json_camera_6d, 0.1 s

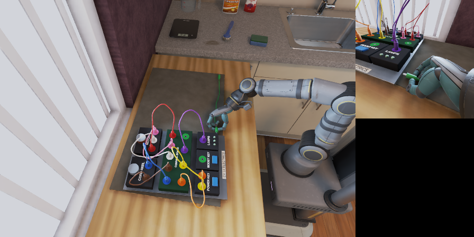R 158 51 864, -9 97 24, -99 -12 9, 3, tips 15 27 91, 15 49 92, 6 37 62. Base. Camera 1623, -1 -61 -79
{"arm": {"position": [0.158, 0.051, 0.864], "rotation": [-0.118, 0.226, -0.967, -0.989, -0.116, 0.094], "gripper": 0.003, "thumb": [0.015, 0.027, 0.091], "index": [0.015, 0.049, 0.092], "middle": [0.006, 0.037, 0.062]}, "base": [0.000, 0.000, 0.000]}

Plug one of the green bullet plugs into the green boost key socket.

{"arm": {"position": [0.158, 0.052, 0.864], "rotation": [-0.118, 0.225, -0.967, -0.989, -0.115, 0.094], "gripper": 0.000, "thumb": [0.016, 0.038, 0.085], "index": [0.018, 0.036, 0.085], "middle": [0.006, 0.037, 0.060]}, "base": [0.000, 0.000, 0.000]}
